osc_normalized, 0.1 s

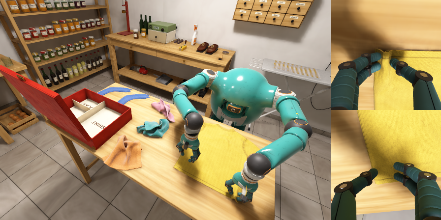R 652 -118 58, -1 1 -100, 7 100 1, 30, tips 0 -24 145, 12 23 147, -12 23 147. L 687 137 17, 0 0 -100, 0 -100 0, 16, tips 0 16 145, 12 -17 145, -12 -17 146. Base. Camera 1116 -7 714, -68 -37 -63, -51 86 5

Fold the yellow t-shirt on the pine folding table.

[0.000, 0.000, 0.000, 0.000, 0.000, 0.000, 0.53, 0.000, 0.000, 0.000, 0.000, 0.000, 0.000, 0.000, 0.000, 0.000, 0.000, 0.000, 0.000, 0.000, 0.000, 0.000, 1.00, 0.000, -0.053, -0.038, 0.000, 0.045, -0.026, 0.000, 0.044, -0.026, 0.000, 0.000, 0.000]
